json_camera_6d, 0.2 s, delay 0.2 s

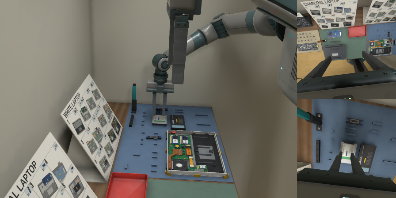R 52 69 1615, -3 92 39, 100 5 -3, 34. L 61 -71 746, -3 92 39, 0 -39 92, 128. Base. Camera 736, 3 -92 -39
{"right": {"position": [0.052, 0.069, 1.615], "rotation": [0.043, -0.386, 0.921, 0.999, 0.047, -0.027], "gripper": 0.034}, "left": {"position": [0.061, -0.071, 0.746], "rotation": [-1.000, -0.028, -0.008, 0.003, -0.388, 0.922], "gripper": 0.128}, "base": [0.000, 0.000, 0.000]}

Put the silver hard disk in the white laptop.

{"right": {"position": [0.052, 0.073, 1.616], "rotation": [0.043, -0.386, 0.921, 0.999, 0.047, -0.027], "gripper": 0.014}, "left": {"position": [0.061, -0.070, 0.746], "rotation": [-1.000, -0.027, -0.008, 0.003, -0.389, 0.921], "gripper": 0.128}, "base": [0.000, 0.000, 0.000]}
